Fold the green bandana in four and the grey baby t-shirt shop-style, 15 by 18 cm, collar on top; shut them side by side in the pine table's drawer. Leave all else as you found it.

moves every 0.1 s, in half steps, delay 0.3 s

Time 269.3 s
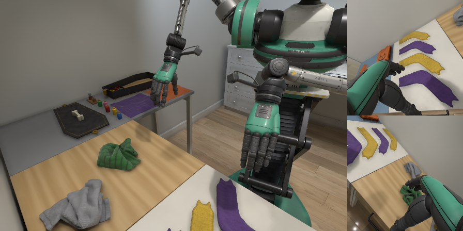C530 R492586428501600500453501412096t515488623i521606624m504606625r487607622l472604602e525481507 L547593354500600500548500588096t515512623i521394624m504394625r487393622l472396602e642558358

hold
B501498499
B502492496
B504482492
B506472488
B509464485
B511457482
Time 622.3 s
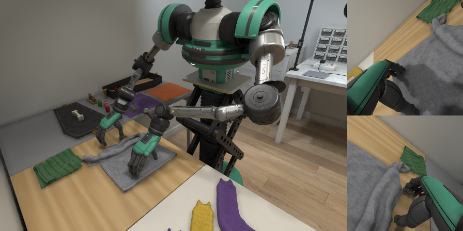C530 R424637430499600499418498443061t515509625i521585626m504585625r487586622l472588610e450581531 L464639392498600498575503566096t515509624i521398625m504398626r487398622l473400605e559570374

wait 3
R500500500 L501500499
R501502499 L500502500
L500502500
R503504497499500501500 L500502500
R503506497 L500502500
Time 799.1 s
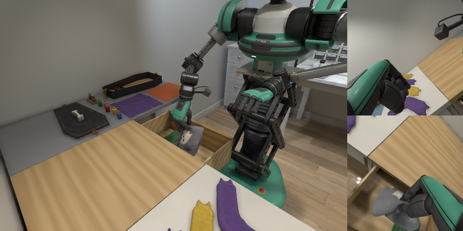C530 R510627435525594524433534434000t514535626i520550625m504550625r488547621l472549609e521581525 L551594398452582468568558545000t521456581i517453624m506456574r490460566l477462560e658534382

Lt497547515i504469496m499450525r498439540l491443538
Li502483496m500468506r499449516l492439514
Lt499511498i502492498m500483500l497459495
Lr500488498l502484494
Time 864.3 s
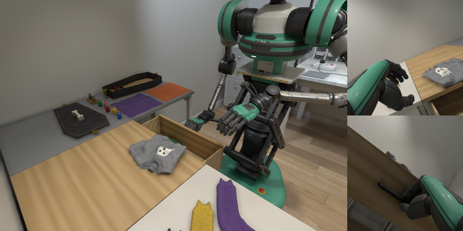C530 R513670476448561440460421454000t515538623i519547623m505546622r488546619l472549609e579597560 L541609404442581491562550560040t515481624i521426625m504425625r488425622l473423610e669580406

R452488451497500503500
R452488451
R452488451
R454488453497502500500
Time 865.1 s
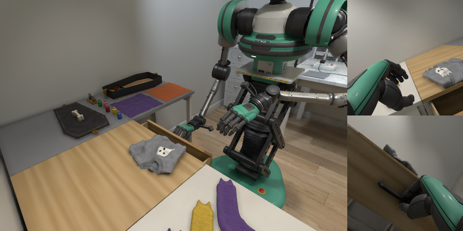C530 R497670461448559439462420455000t515539623i521546623m505546622r488546619l472549609e567601546 L541609404442581491562550560040t515481624i521426625m504425625r488425622l473423610e669580406

R468486467
R473486471
R475486474
R477486475
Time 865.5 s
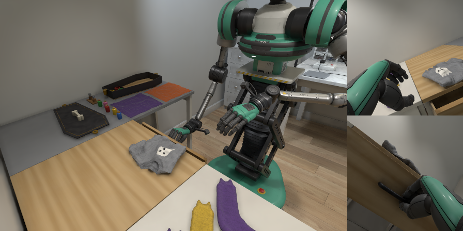C530 R491670454447558438462419456000t515539623i521547624m505546622r488546619l472549609e561601538 L541609404442581491562550560040t515481624i521426625m504425625r488425622l473423610e669580406

R478486476
R481486479
R483486481
R486486483
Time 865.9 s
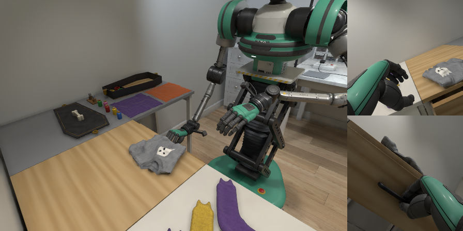C530 R487670450447558438462419456000t515539623i521547624m505546622r488546619l472549609e557600533 L541609404442581491562550560040t515481624i521426625m504425625r488425622l473423610e669580406

R487486485
hold
R491486489
hold
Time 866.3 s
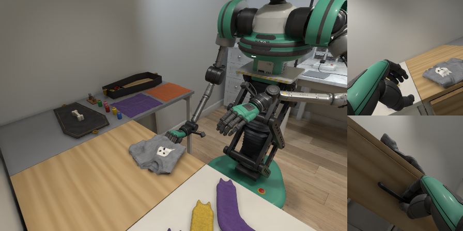C530 R485670448447558438462419456000t515539623i521547624m505546622r488546619l472549609e555600530 L541609404442581491562550560040t515481624i521426625m504425625r488425622l473423610e669580406

hold
hold
R496488493t504529486i498489494m500499499r500502501
R497490494t503518493i499497498m500503501r499505501l499503500
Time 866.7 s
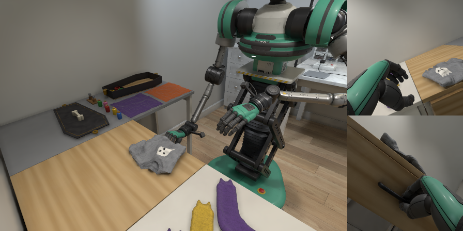C530 R484670448447559438462419456000t515539623i521547624m505546622r488546619l472549609e555600530 L541609404442581491562550560040t515481624i521426625m504425625r488425622l473423610e669580406

R499490496t501498500i500510502m499513503r499509501l498513501
R500490497t500497501i499511502m499510503r499509502l500509500
R501490499499500501500t500492501i500513501m500512502r500510501l501510500
R503494503t501488500i499514501m500512501r500513501l501509500
R503496503t501484499i499514500m500513500l500513500
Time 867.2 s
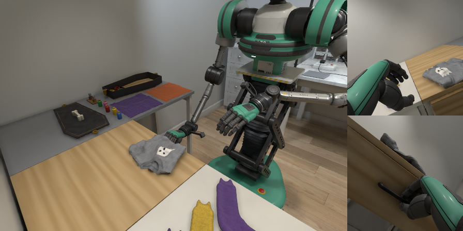C530 R484669448447558438462418456001t515537624i522551624m504554624r488553620l471556610e555600529 L541609404442581491562550560040t515481624i521426625m504425625r488425622l473423610e669580406

R503496503t501489499m500513500r500510500l500509500
Rt500497500m500511501l501507500
R500496500m500510501
R501496501t500503500m500508501
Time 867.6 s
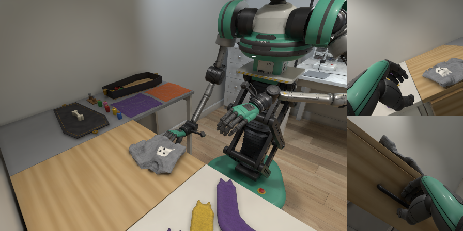C530 R485668448447557438463418456030t515522624i521568625m504565624r487567622l472569610e555600531 L542609404442581491562550560040t515481624i521426625m504425625r488425622l473423610e669580406

R504496504t500502500m500508501
R509494508m500506501
R512492514m500503501
R516486518m500497500
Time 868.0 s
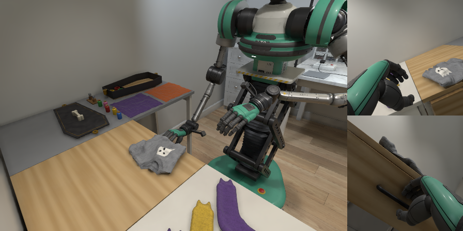C530 R486668449447557438463418457035t515522624i521571625m504573624r488572621l473574610e557600532 L542609404442581491562550560040t515481624i521426625m504425625r488425622l473423610e669580406

R517480522m500495500
R519474524m500495500
R519472527t500495500i500505500m500501500r500505500l500504500
R519468527503500497500t500494500i500506500m500504500r500506500l500505500
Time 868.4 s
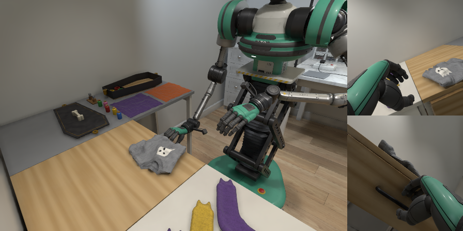C530 R488666451447557438463418456036t515522624i521571625m504575625r488572621l473574610e560601537 L541609404442581491562550560040t515481624i521426625m504425625r488425622l473423610e669580406

R518462528506500494500
R519452529511500491500
R522446532514500488500
R520436534514500488500
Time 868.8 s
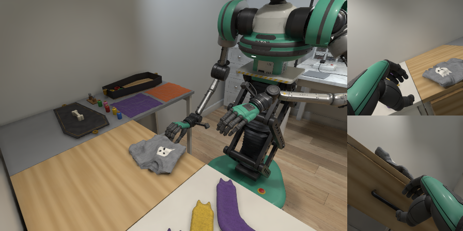C530 R492660457447559439461419455043t515518624i521576625m504576625r488576621l473578610e566600547 L541609404442581491562550560040t515481624i521426625m504425625r488425622l473423610e669580406

R518432531514500488500t500497500i500503500m500503500r500503500l499503500
R512428522515500487500t500495500i500505500m500505500r500505500l499506500
R507426515518500484500
R504422510519500483500
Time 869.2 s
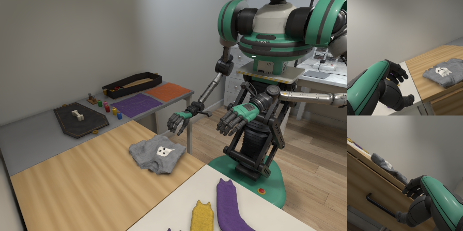C530 R496649464452569445455427448045t515517624i521577625m504577625r488578621l473579610e575597560 L542609404442581491562550560040t515481624i521426625m504425625r488425622l473423610e669580406

R502420507521500481500
R500416506522500480500
R500416506524502478500
R500420503522502480500
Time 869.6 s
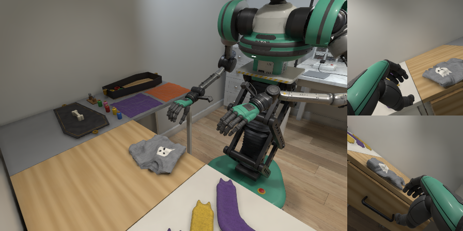C530 R498634467461580454448440439055t515512624i521582625m504582625r487582621l472585610e581593567 L542609404442581491562550560040t515481624i521426625m504425625r488425622l473423610e669580406

R499428501519500483500
R496444501515500487500e467510482
R497460500511500491500e476508482
R499478499
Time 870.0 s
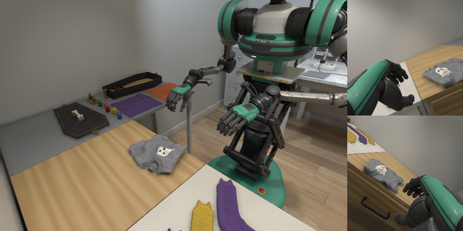C530 R499618468473591468440458432055t515512624i521582625m504582625r487582621l472585610e580594566 L542609404442581491562550560040t515481624i521426625m504425625r488425622l473423610e669580406

hold
hold
hold
B501499500
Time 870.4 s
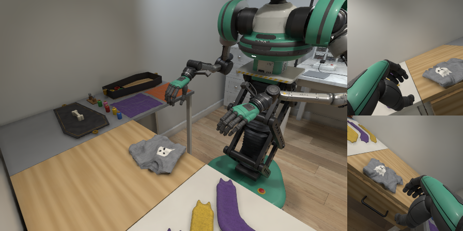C530 R498612469478594474439466429055t515512624i521582625m504582625r487582621l472585610e574596563 L542609404442581491562550560040t515481624i521426625m504425625r488425622l473423610e669580406

B506497500
B512494500
R497502500 B520490500
B526487501
B532484501
B537482501
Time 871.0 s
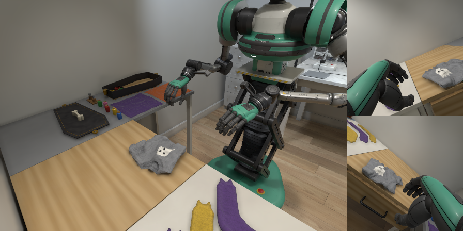C530 R497611468477594474439465429055t515512624i521582625m504582625r487582621l472585610e572596562 L540609404442581491562551560040t515481624i521426625m504425625r488425622l473423610e666580406

B541479500
B544477500
B547476501
B549476501
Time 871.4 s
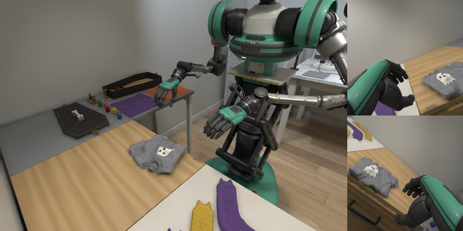C530 R481611463477594474439465429055t515512624i521582625m504582625r487582621l472585610e554596557 L525609399442581491562550560040t515481624i521426625m504425625r488425622l473423610e649580400

B549476501
B548476500
B546476501
B544477501
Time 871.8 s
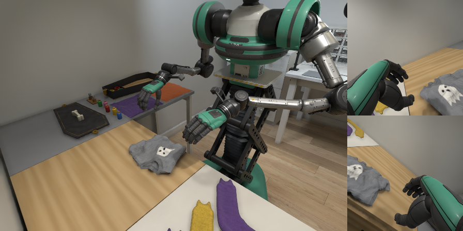C530 R463612458478594474439465429055t515512624i521582625m504582625r487582621l472585610e539596552 L507609393442581491562550560040t515481624i521426625m504425625r488425622l473423610e634580396

B541479501
B536482500
B531485500
B525488500
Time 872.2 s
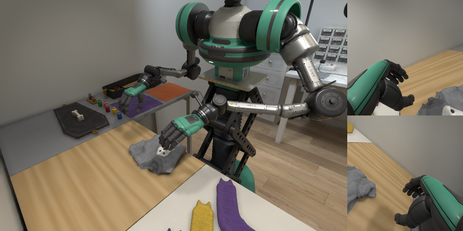C530 R443612451478594474439466428055t515512624i521582625m504582625r487582621l472585610e519596546 L487609387442581491562550561040t515481624i521426625m504425625r488425622l473423610e614580390

B519491501
B512494500
hold
hold
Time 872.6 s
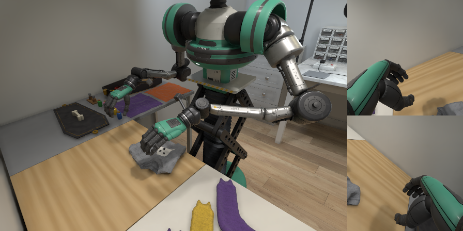C530 R429612446478594474439466428055t515512624i521582625m504582625r487582621l472585610e505596541 L473609382443581491562550561040t515481624i521426625m504425625r488425622l473423610e600580385

hold
hold
hold
hold
